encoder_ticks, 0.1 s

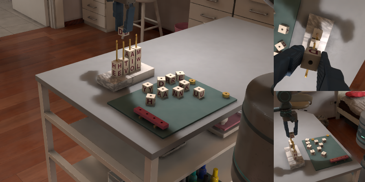R joints -6 58 58 -1 64 88, 740 61 216, 0 0 -100, 99 14 0, 29. Torso joints 220. Base. Camera -387 827 679, 70 -53 -47, -59 -81 2
1981,2712,2703,2040,2779,3052,29,220,0,0,2048

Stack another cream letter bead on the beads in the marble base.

1982,2721,2703,2040,2770,3052,24,220,0,0,2048
